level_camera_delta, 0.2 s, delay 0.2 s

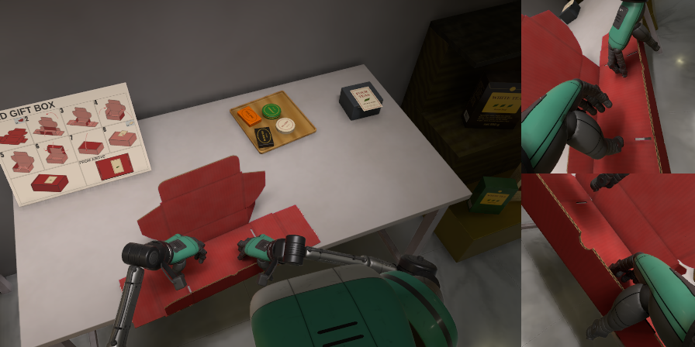R 0 1159 579, -2 100 0, -78 -2 62, 92, tips 15 -7 125, 21 100 126, 3 101 123, -12 98 122, -28 98 106. L -173 1077 534, 0 100 0, -66 0 -75, 49, tips 15 -16 124, 21 -80 125, 4 -80 125, -12 -83 122, -27 -85 109. Base. Camera 1174, 1 78 62, 100 -1 0

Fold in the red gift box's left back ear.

R501515498495499495495t500504501i500501500m501498502r500500500l500500501 L446485479504464495506t500504500i500499500m500498500l500500500 B500500500
